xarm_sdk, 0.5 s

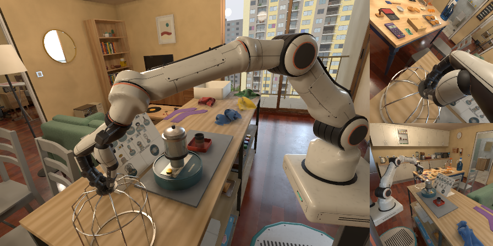R 791 286 1072, 0 -1 -100, 100 -5 0, 5, tips 22 50 176, 34 76 178, 8 77 178, -14 58 84, -30 58 76. Camera 456 656 1426, 20 -89 -40, -98 -18 -8
arm.set_servo_cartesian([791.4, 285.5, 1071.7, 179.9, 0.4, 87.0])
arm.set_gripper_position(34)
arm.move_thumb(21.8, 49.9, 176.4)
arm.move_index(34.2, 76.3, 178.1)
arm.move_middle(8.5, 77.1, 177.9)
arm.move_ring(-13.7, 58.1, 83.9)
arm.move_little(-30.5, 58.3, 75.9)

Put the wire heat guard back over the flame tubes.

arm.set_servo_cartesian([785.8, 267.9, 1118.5, 179.8, 0.5, 88.5])
arm.set_gripper_position(0)
arm.move_thumb(23.4, 68.4, 170.5)
arm.move_index(31.8, 67.6, 174.9)
arm.move_middle(8.1, 67.8, 173.6)
arm.move_ring(-14.3, 60.7, 79.2)
arm.move_little(-30.9, 59.1, 71.7)
